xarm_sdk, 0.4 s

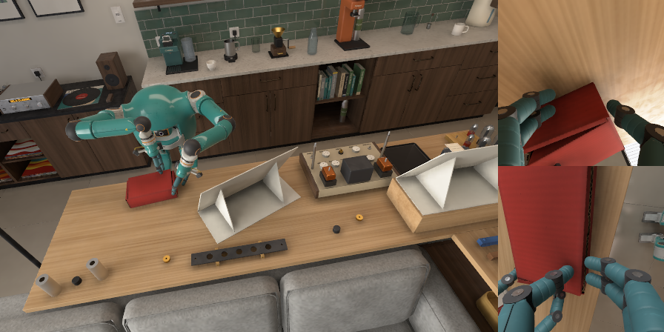R 519 -39 955, 19 4 -98, -98 -5 -19, 13, tips 0 -18 144, 12 13 145, -12 13 144. L 619 21 912, -3 -46 -89, 85 -48 22, 66, tips 0 42 145, 12 -40 146, -12 -41 147. Base. Camera 1585 132 1854, -71 17 -68, 30 95 -7
right.set_servo_cartesian([519.1, -39.1, 955.1, -168.9, 1.7, -87.0])
right.set_gripper_position(91)
right.move_thumb(0.0, -17.7, 143.5)
right.move_index(11.5, 12.6, 144.8)
right.move_middle(-11.5, 13.0, 144.5)
left.set_servo_cartesian([618.8, 21.1, 912.1, 166.1, 24.1, 54.9])
left.set_gripper_position(442)
left.move_thumb(0.0, 41.8, 145.4)
left.move_index(11.5, -40.4, 146.4)
left.move_middle(-11.5, -41.2, 146.7)
base.move(0.0, 0.0, 0.0)

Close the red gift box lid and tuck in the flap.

right.set_servo_cartesian([518.7, -38.7, 944.8, -184.4, 0.8, -87.0])
right.set_gripper_position(151)
right.move_thumb(0.0, -20.6, 146.8)
right.move_index(11.5, 18.6, 146.6)
right.move_middle(-11.5, 19.0, 146.3)
left.set_servo_cartesian([618.9, 21.2, 912.0, 166.1, 24.1, 54.9])
left.set_gripper_position(447)
left.move_thumb(0.0, 41.9, 145.4)
left.move_index(11.5, -40.8, 146.2)
left.move_middle(-11.5, -41.1, 146.8)
base.move(0.0, -0.1, 0.0)
